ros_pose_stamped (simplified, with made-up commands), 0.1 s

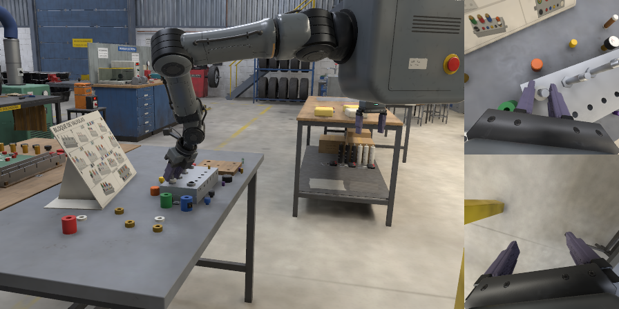R 518 -289 205, 0 0 -100, 0 100 0, 94. L 472 526 83, 48 28 -83, 50 -87 0, 28. Base. Camera -891 730 485, 93 -29 -23, -29 -96 2
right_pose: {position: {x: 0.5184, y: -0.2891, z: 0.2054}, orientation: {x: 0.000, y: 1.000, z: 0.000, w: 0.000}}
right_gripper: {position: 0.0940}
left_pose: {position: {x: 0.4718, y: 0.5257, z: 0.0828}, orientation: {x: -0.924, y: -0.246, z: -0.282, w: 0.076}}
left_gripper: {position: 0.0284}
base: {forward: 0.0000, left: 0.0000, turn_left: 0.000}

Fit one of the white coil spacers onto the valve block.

right_pose: {position: {x: 0.5181, y: -0.2893, z: 0.2053}, orientation: {x: 0.000, y: 1.000, z: 0.000, w: 0.000}}
left_pose: {position: {x: 0.4711, y: 0.5263, z: 0.0819}, orientation: {x: -0.923, y: -0.250, z: -0.282, w: 0.077}}
left_gripper: {position: 0.0444}
